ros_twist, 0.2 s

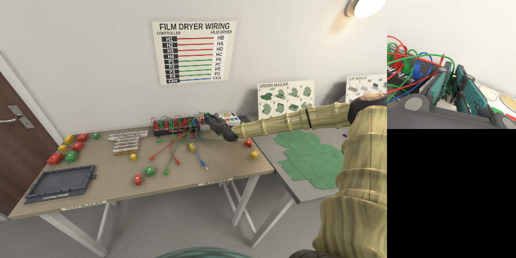R 864 -342 87, 97 17 -14, 17 -98 0, 12. Base. Head -17 38. Camera 132 -26 609, 76 -23 -61, -29 -96 0

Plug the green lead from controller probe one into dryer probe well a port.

twist: {linear: {x: 0.004, y: 0.001, z: -0.038}, angular: {x: 0.00, y: 0.00, z: 0.00}}
gripper: {position: 0.000}
cmd_vel: {linear: {x: 0.000, y: 0.000}, angular: {z: 0.00}}
head: {pan: 0.00, tilt: 0.00}
